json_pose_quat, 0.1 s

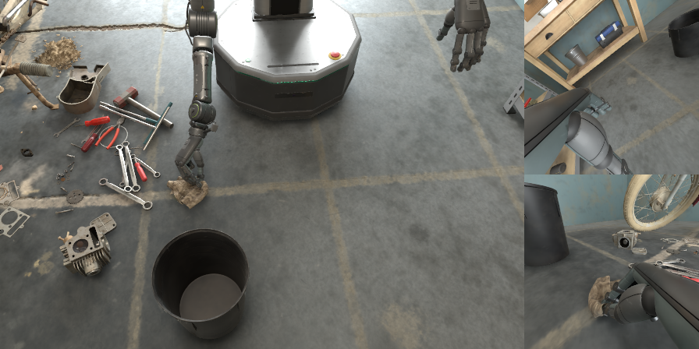R 538 -366 23, 53 26 -81, 52 -85 6, 0, tips 20 50 149, 30 62 150, 7 58 149, -12 52 66, -26 50 60. L 447 408 472, 0 0 -100, -100 0 0, 114, tips 18 13 147, 25 -124 148, 5 -125 149, -15 -125 145, -33 -123 122. Camera 1344 -204 1208, -57 5 -82, 8 100 0
{"right": {"position": [0.538, -0.366, 0.023], "rotation": [0.055, -0.912, -0.267, -0.307], "gripper": 0.000, "thumb": [0.020, 0.050, 0.149], "index": [0.030, 0.062, 0.150], "middle": [0.007, 0.058, 0.149], "ring": [-0.012, 0.052, 0.066], "little": [-0.026, 0.050, 0.060]}, "left": {"position": [0.447, 0.408, 0.472], "rotation": [0.001, 0.707, -0.707, 0.000], "gripper": 0.114, "thumb": [0.018, 0.013, 0.147], "index": [0.025, -0.124, 0.148], "middle": [0.005, -0.125, 0.149], "ring": [-0.015, -0.125, 0.145], "little": [-0.033, -0.123, 0.122]}}

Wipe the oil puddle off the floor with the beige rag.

{"right": {"position": [0.551, -0.357, 0.019], "rotation": [0.058, -0.912, -0.266, -0.307], "thumb": [0.023, 0.090, 0.128], "index": [0.022, 0.038, 0.140], "middle": [0.005, 0.040, 0.138]}, "left": {"rotation": [0.000, 0.707, -0.707, 0.000]}}
